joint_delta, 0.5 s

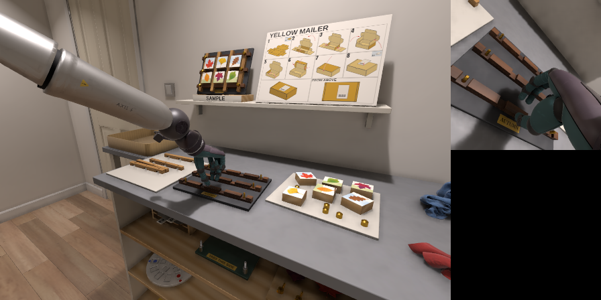R joints 29 33 24 88 -9 20 -19, 668 -92 873, 10 -11 -99, 98 18 8, 22, tips 15 28 124, 24 64 125, 6 65 125, -10 42 59, -22 41 54. Torso joints 529. Base. Camera 260 -518 1153, 71 64 -30, 66 -75 -1

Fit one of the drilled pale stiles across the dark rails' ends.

R322485419458469558655501t500500500i500502501m500499500r500500506l501499505
